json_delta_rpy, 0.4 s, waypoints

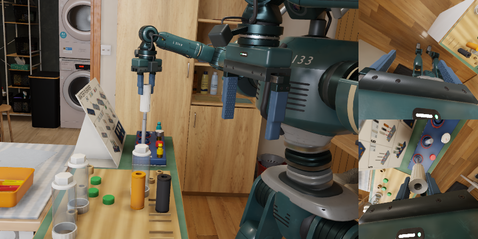R 245 -579 272, 0 0 -100, -95 -32 0, 39. L 362 207 374, 0 0 -100, 0 -100 0, 110. Base. Camera 713 658 515, -43 -87 -25, -90 43 7

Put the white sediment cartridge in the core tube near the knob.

{"right": {"position": {"x": 0.0, "y": 0.0, "z": -86.6}, "grip": 0.31}, "left": {"position": {"x": 0.0, "y": 0.0, "z": 0.1}}}
